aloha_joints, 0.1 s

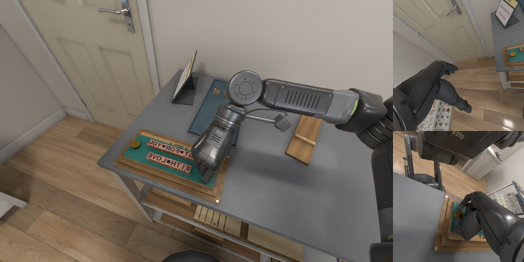R joints 107 47 -89 113 127 -78 -70, 374 -113 28, 0 0 -100, -69 73 0, 9, tips 16 31 107, 19 64 109, 7 45 70, -10 42 62, -22 41 56. L joints 25 113 32 118 111 -84 38, 385 334 276, 0 0 -100, -100 0 0, 96, tips 15 12 123, 21 -106 124, 4 -106 125, -13 -107 122, -28 -104 102. Torso joints 137. Base. Head -12 35. Camera 198 -17 406, 64 -17 -75, -20 -98 5
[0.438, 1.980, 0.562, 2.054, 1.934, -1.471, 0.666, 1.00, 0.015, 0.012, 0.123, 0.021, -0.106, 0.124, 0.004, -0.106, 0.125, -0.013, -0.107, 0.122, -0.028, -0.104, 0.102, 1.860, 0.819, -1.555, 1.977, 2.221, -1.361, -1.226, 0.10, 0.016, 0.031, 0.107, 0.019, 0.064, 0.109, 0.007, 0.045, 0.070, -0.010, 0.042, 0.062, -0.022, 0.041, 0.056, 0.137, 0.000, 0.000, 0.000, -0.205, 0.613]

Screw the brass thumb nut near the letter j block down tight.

[0.438, 1.980, 0.562, 2.053, 1.934, -1.471, 0.666, 1.00, 0.015, 0.012, 0.123, 0.021, -0.106, 0.124, 0.004, -0.106, 0.125, -0.013, -0.107, 0.122, -0.028, -0.104, 0.102, 1.859, 0.819, -1.556, 1.980, 2.219, -1.359, -1.225, 0.11, 0.018, 0.028, 0.106, 0.017, 0.065, 0.108, 0.007, 0.045, 0.070, -0.010, 0.042, 0.062, -0.021, 0.041, 0.055, 0.137, 0.000, 0.000, 0.000, -0.202, 0.611]
